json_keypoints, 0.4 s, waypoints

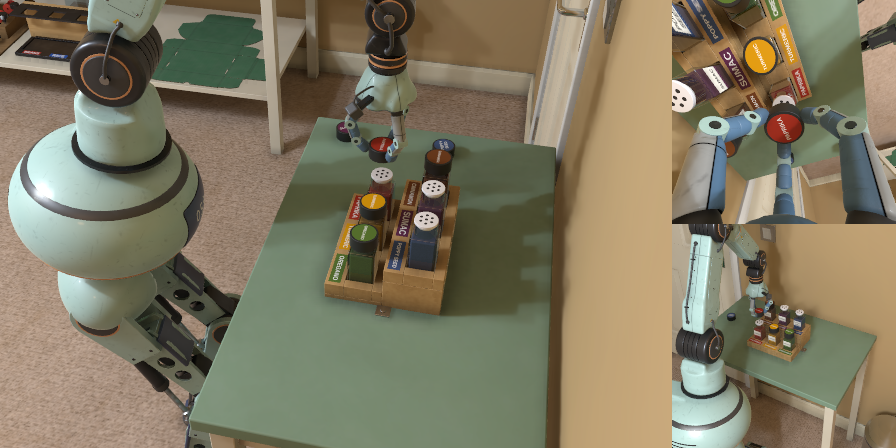R 397 -37 178, 0 0 -100, -41 91 0, 39, tips 0 -28 146, 25 14 146, -23 13 146. Base. Camera 318 -1093 954, 0 74 -67, 100 0 0
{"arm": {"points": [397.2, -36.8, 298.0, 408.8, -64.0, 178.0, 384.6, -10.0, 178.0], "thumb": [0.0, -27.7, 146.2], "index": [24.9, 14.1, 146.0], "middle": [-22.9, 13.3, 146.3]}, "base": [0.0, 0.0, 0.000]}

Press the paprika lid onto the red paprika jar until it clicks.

{"arm": {"points": [397.5, -37.3, 283.5, 406.4, -57.3, 163.5, 388.4, -16.8, 163.6], "thumb": [0.0, -14.9, 141.2], "index": [9.2, 5.1, 139.0], "middle": [-6.9, 3.3, 139.2]}}
